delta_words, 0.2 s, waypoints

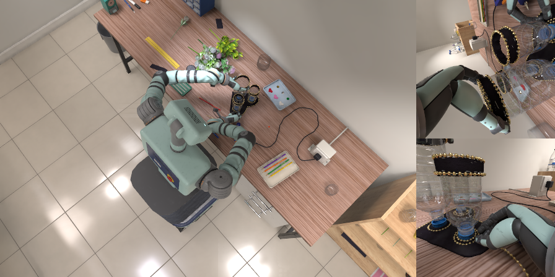R 185 1733 757, 24 67 71, 97 -20 -14, 3, tips 13 31 104, 18 47 105, 4 47 105. L 209 1567 865, 62 56 55, -66 0 75, 81, tips 13 12 102, 18 -82 106, 4 -80 105. Base. Camera 1753, 1 95 32, 100 -1 0

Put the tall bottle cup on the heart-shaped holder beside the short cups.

R down 4 near 1 tipaway 0 open 1t499500500i500500500m499503503 L right 1 down 5 near 3 tipaway 1 close 15t499495501i500504501m500506500 B500501500
